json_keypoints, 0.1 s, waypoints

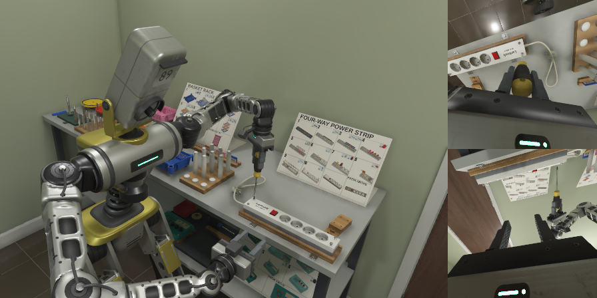R 426 104 146, 1 100 0, -100 1 -1, 50. L 254 385 216, 0 0 -100, -87 50 0, 33. Base. Camera 774 -537 793, -53 72 -45, 79 61 5
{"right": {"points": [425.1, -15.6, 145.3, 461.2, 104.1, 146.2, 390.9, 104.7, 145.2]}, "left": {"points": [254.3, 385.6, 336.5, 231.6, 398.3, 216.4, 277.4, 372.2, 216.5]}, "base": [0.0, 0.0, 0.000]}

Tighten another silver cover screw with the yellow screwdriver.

{"right": {"points": [426.8, -15.2, 146.6, 461.6, 104.9, 146.0, 391.3, 104.7, 145.6]}, "left": {"points": [254.4, 385.0, 334.5, 250.8, 406.3, 214.5, 258.2, 364.1, 214.4]}}
